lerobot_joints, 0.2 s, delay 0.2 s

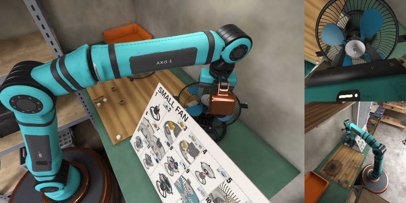R joints 20 17 73 1 93 112, 768 -260 169, -4 3 -100, 73 -68 -5, 64. Base. Camera 385 -523 637, 31 59 -74, 86 -51 -5
{"j1.pos": 20.4, "j2.pos": 16.5, "j3.pos": 73.0, "j4.pos": 0.7, "j5.pos": 93.1, "j6.pos": 112.4, "grip.pos": 58, "forward.pos": 0.0, "left.pos": 0.0, "turn_left.pos": 0.0}

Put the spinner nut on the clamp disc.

{"j1.pos": 20.5, "j2.pos": 16.6, "j3.pos": 72.0, "j4.pos": 0.7, "j5.pos": 94.1, "j6.pos": 112.4, "grip.pos": 62, "forward.pos": 0.1, "left.pos": 0.0, "turn_left.pos": 0.0}
